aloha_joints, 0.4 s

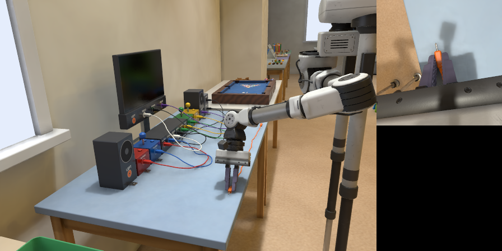R joints -107 95 109 128 -58 -82 -116, 497 356 15, 0 43 -90, 100 -1 0, 11. Torso joints 594. Base. Camera 308 1210 500, 34 -89 -29, -94 -34 -6
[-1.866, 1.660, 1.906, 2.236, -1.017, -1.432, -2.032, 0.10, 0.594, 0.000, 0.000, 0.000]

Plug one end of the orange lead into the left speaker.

[-1.869, 1.679, 1.869, 2.241, -1.051, -1.435, -1.996, 0.00, 0.594, 0.000, 0.000, 0.000]
